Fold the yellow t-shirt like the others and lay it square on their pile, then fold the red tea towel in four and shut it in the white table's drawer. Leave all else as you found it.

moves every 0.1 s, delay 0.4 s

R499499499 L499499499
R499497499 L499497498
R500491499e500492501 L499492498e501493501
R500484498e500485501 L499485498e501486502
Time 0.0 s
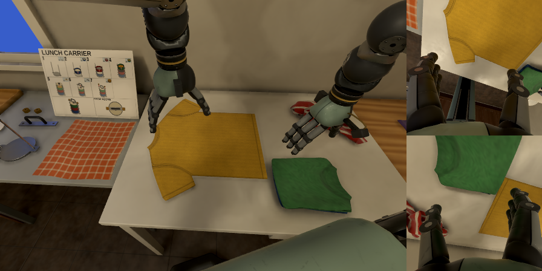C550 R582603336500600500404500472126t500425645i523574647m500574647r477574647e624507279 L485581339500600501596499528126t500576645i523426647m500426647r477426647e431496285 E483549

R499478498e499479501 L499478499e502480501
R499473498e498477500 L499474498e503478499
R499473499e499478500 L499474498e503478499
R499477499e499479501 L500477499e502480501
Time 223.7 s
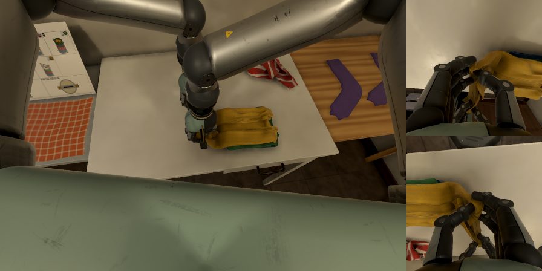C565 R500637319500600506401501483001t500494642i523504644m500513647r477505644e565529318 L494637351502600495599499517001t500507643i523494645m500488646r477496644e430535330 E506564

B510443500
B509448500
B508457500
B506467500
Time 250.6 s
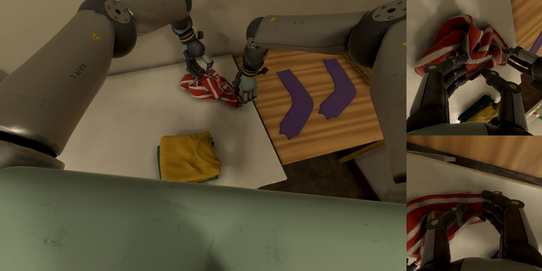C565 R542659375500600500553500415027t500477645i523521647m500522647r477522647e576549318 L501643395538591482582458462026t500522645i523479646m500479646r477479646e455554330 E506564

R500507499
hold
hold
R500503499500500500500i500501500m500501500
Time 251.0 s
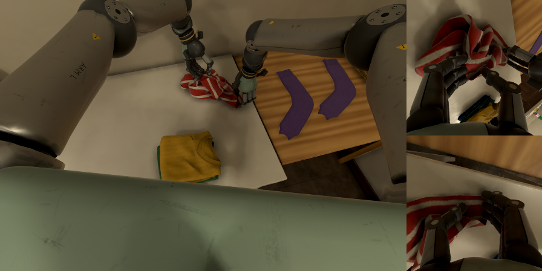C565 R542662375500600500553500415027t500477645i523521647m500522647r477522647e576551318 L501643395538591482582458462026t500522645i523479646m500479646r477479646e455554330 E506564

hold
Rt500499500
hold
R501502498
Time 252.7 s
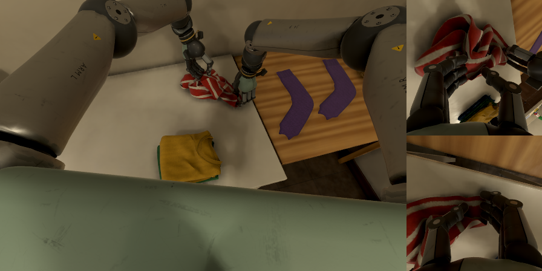C565 R542662376500600500553500415020t500480645i523518647m500518646r477518647e574551319 L501643395538591482582458462026t500522645i523479646m500479646r477479646e456554331 E506564

hold
Rr500496499
Rt500501500r500498500
R500502499t500497502i500500501m500500501r500500501
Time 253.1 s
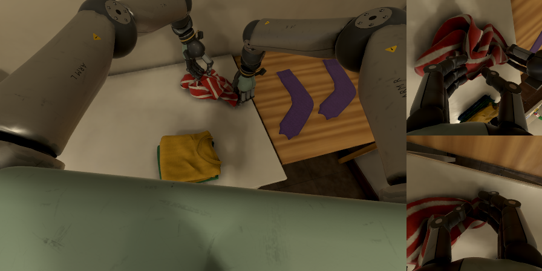C565 R541662377500600499553499415009t500487643i523514646m500514645r477514646e572552319 L501643395538591482582458462026t500522645i523479646m500479646r477479646e456554330 E506564

Rt500496502i500501501r500502501
Rt500495502i500502501m500501501r500502501
Rt500496502i500502501m500501501
Rt500496502m500502501r500502501
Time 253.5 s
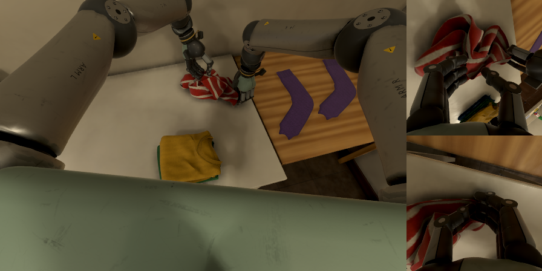C565 R541662377500600499553499415000t500495640i523509644m500510644r477509644e572552319 L501643395538591482582458462026t500522645i523479646m500479646r477479646e455554330 E506564

Ri500503502m500502502
hold
Rt500497501r500503501
Rm500502501r500502501 L500502498
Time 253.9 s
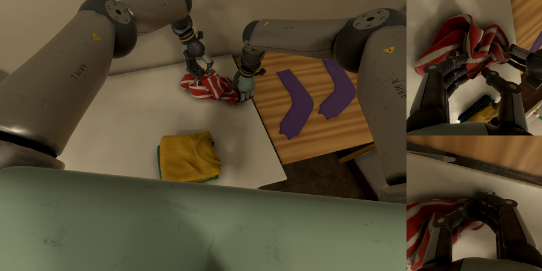C565 R541662377500600499553499415002t500490643i523509645m500510645r477510645e572552319 L501643395538591482582458462026t500522645i523479646m500479646r477479646e456554331 E506564

Rt500498501 L500506498
L499509498
L499509498
L499508498
L499505498
L499503497
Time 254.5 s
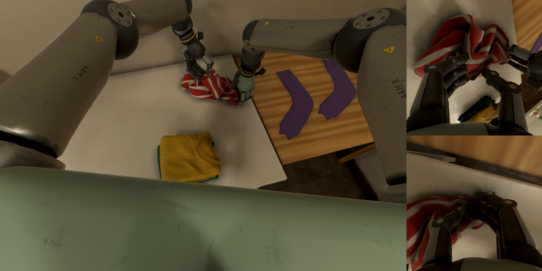C565 R541662377500600499553499415005t500488644i523510645m500510645r477511646e572552319 L502644395538591482582458461026t500522645i523479646m500479646r477479646e456555330 E506564

hold
hold
hold
L501499498499500500500t500499500
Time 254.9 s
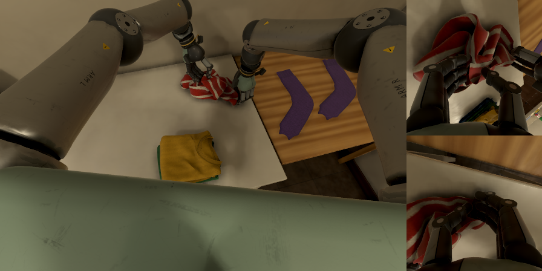C565 R541662377500600499553499415005t500488644i523510646m500510645r477511646e572552319 L501648395538591482582458462026t500522645i523479646m500479646r477479646e458558330 E506564

Rt500502499i500501500m500500501r500500501 L502499497t500496500i500503500m500503500r500503500
Rt500506498i500499500m500498500r500498500 L503499496t500495500i500504500m500504500r500504500
Rt500511496i500496499m500496499r500495499 L502497496t500495500m500504500r500504500
Rt500510496m500496499r500495498 L502497496t500495500i500504500m500504500r500504500
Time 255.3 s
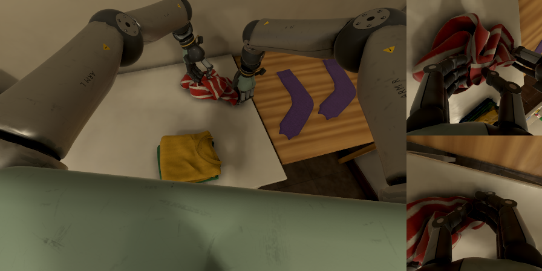C565 R541662377500600499553499415005t500488644i523510646m500510645r477511646e572552319 L501648395538591482582458462026t500522645i523479646m500479646r477479646e457559330 E506564

Rt500508497i500496499m500496499 L501497497t500495500i500504500m500504500r500504500
Rt500506498i500496499m500496499r500497499 L500497497t500495500m500504500r500504500
Lt500495500i500504500m500504500r500504500
Rm500495499r500498500 L499498498t500495500i500504500m500504500r500504500
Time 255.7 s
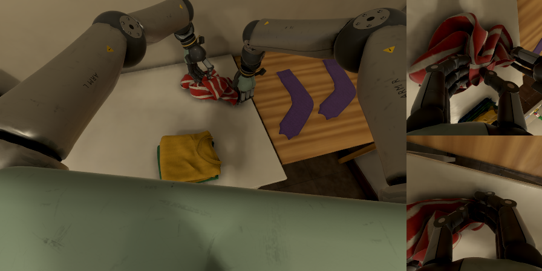C565 R541662377500600499553499415000t500494642i523508645m500508645r477508645e572552319 L503648395538590481582457462017t500518645i523482646m500483646r477483646e459559329 E506564

Rm500494499 Lt500495500m500504500r500504500
Rt500506497i500499500 Lt500495500i500504500m500504500r500504500
Rr500499500 Lt500495500i500504500m500504500r500505500
Lt500495500i500504500m500505500r500505500
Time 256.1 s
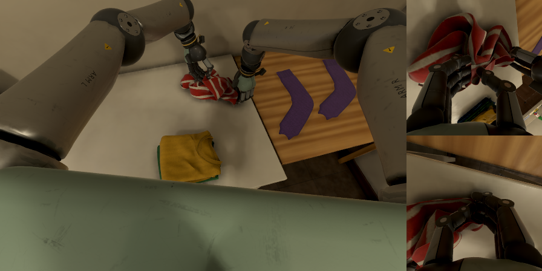C565 R541662377500600499553499415000t500496642i523504644m500509645r477505644e572552319 L503647395538590481582457462007t500512645i523486646m500487646r477487646e458558330 E506564

Lt500494500i500504501r500505500
Rr500499499 Lt500493499i500504500m500507499r500505500
Lt500498499i500505500m500502499r500505500
Lt500498498i500506500r500504500
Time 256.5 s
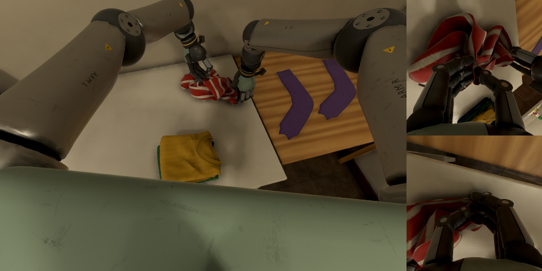C565 R541662377500600499553499415000t500496642i523503644m500509645r477504644e572552319 L503647395538590481582457462001t500508646i523491646m500490647r477492647e459558330 E506564

Li500505500
Lt500491496i500501499m500506498r500501499
Lt500486494i500502498m500509497r500503498
Lt500482492i500504497m500511496r500505497
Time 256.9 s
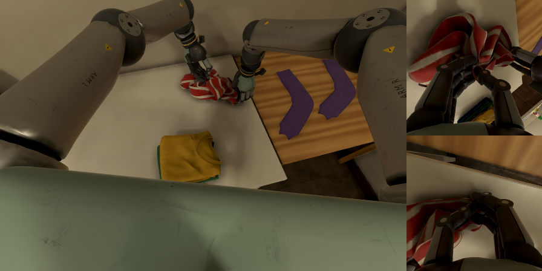C565 R541662377500600499553499415000t500496642i523503644m500509645r477503644e572552319 L503647395538590481582457462000t500508647i523496647m500490648r477498647e459558330 E506564

Lt500483492
Lm500513495
Li500501499
hold
hold
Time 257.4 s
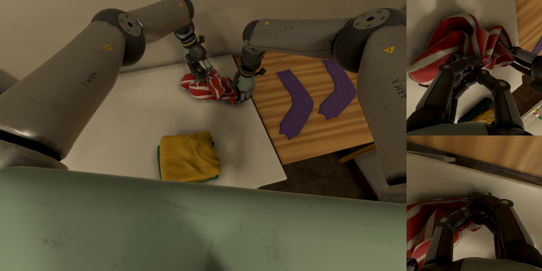C565 R541662377500600499553499415000t500496642i523503644m500509645r477503643e572552319 L503647395538590481582457462000t500504645i523501645m500488648r477502644e459558330 E506564

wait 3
R500500498 L500496497501499501500
R500496498 L500494497501498502500e502497500
R500491498m500493498 L499492497501497503500e502495500
R500487498501500500500 L500490496502497503500e499492501
R500486498i500499500 L499488496502497503500
